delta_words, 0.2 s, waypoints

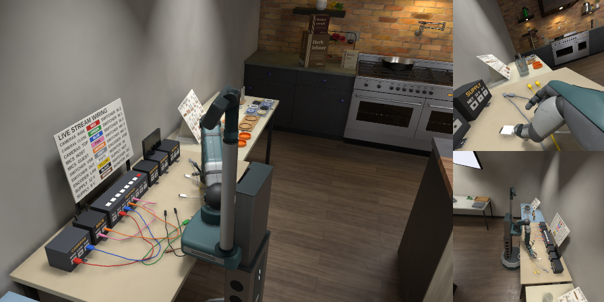R -138 1135 1819, -67 51 54, 64 2 77, 22, tips 15 21 124, 15 72 125, 6 44 74. Base. Camera 2043, 2 48 88, 100 -3 0

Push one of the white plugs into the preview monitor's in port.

R right 5 down 4 away 3 tipaway 1 cw 1 close 1t500499500i500500500m500500500 B500500500
